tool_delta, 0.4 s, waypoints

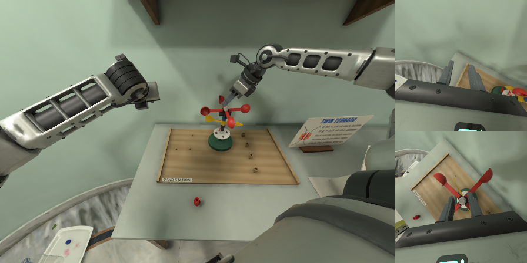R 122 282 489, -44 86 26, 51 0 86, 31. L -193 247 434, -21 65 73, 96 0 27, 35. Base. Head -26 43. Camera 547, 0 68 73, 100 0 0

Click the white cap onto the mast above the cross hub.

R501501499500499500469 L500500500 B500500500
